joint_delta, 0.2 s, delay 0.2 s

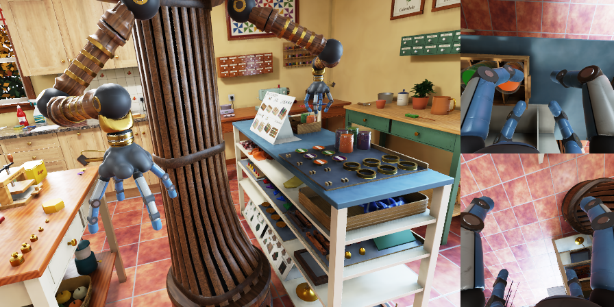R joints -62 -48 69 122 45 -98 -81, 376 -506 155, 0 0 -100, 0 100 0, 195, tips 0 -110 179, 109 0 179, 0 109 179, -109 0 179. L joints 36 61 98 92 -60 -84 66, 125 836 154, 0 1 -100, 95 31 0, 74, tips 0 47 179, 47 0 179, 0 -47 179, -48 0 179. Torso joints 643. Base. Camera 1030 -733 505, -71 62 -33, 68 73 -9

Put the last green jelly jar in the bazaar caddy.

R502499501503502499500500m500500500 L360527539566480504594501t500500500i500500500m500500500r500500500 T498 B500500500
